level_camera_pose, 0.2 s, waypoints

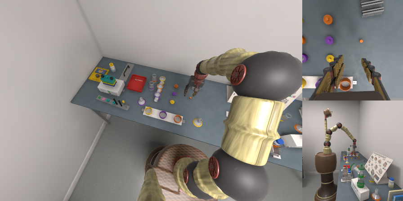R 303 746 458, 1 100 -1, 97 -1 -23, 52. Base. Camera 895, 0 88 47, 100 0 0
R576686365501600499597499477052 B500500500

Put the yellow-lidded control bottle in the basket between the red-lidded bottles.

R565687375500600500597500477052
